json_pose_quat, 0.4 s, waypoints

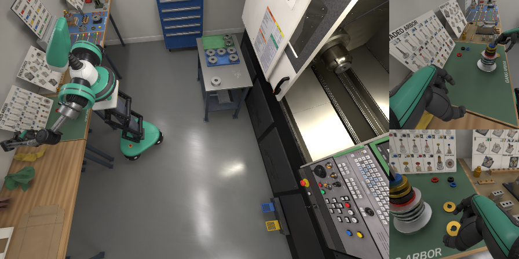R 329 -129 73, 24 45 -86, 86 -50 -2, 33, tips 15 14 124, 15 80 125, 7 44 74, -10 40 66, -21 39 60. L 497 272 202, -41 -28 -87, -57 82 1, 35, tips 15 -13 125, 15 -81 125, 7 -44 74, -10 -41 66, -21 -39 60. Base. Camera -684 943 1361, -4 -43 -90, -99 13 -2
{"right": {"position": [0.329, -0.129, 0.073], "rotation": [0.138, -0.838, -0.479, -0.225], "gripper": 0.033, "thumb": [0.015, 0.014, 0.124], "index": [0.015, 0.080, 0.125], "middle": [0.007, 0.044, 0.074], "ring": [-0.010, 0.040, 0.066], "little": [-0.021, 0.039, 0.060]}, "left": {"position": [0.497, 0.272, 0.202], "rotation": [0.247, 0.290, -0.922, 0.073], "gripper": 0.035, "thumb": [0.015, -0.013, 0.125], "index": [0.015, -0.081, 0.125], "middle": [0.007, -0.044, 0.074], "ring": [-0.010, -0.041, 0.066], "little": [-0.021, -0.039, 0.060]}, "base": [0.000, 0.000, 0.000]}

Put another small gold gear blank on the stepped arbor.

{"right": {"position": [0.325, -0.135, 0.059], "rotation": [0.137, -0.837, -0.480, -0.225], "gripper": 0.034, "thumb": [0.015, 0.013, 0.124], "middle": [0.007, 0.044, 0.075], "little": [-0.021, 0.039, 0.059]}, "left": {"position": [0.497, 0.273, 0.202], "rotation": [0.248, 0.293, -0.920, 0.075], "gripper": 0.034}}
